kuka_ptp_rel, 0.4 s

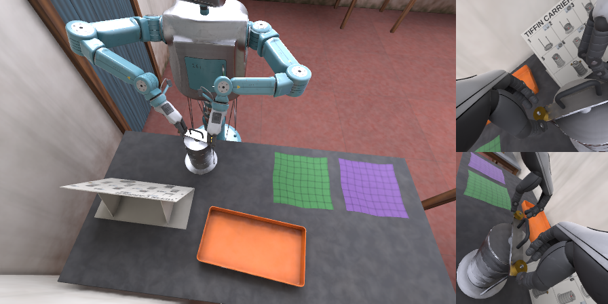R joints 117 40 -118 118 72 -33 42, 463 -65 241, 2 10 -99, 67 74 9, 34, tips 15 22 124, 21 71 125, 4 71 125. L joints 94 34 -87 115 54 -82 85, 494 79 242, -2 -10 -99, -100 0 2, 33, tips 15 -23 124, 21 -71 126, 4 -71 125. Torso joints 338. Base. Camera 988 185 965, -51 -4 -86, -10 99 2

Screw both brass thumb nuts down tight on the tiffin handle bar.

R: PTP_REL {A1 0.42, A2 0.16, A3 0.17, A4 0.38, A5 0.40, A6 -0.30, A7 -0.01}
L: PTP_REL {A1 -0.11, A2 0.16, A3 -0.05, A4 0.23, A5 -0.14, A6 0.02, A7 0.09}
L: GRIP(33.7)
